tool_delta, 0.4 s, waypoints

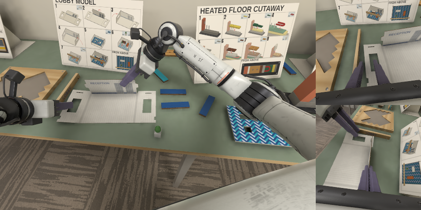R -136 387 430, -67 74 0, -1 -1 100, 1. L -355 420 340, 0 73 68, 100 0 0, 34. Base. Camera 452, 0 78 63, 100 0 0

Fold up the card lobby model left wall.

R499500502500500500499 L492508509500500500500 B500500500
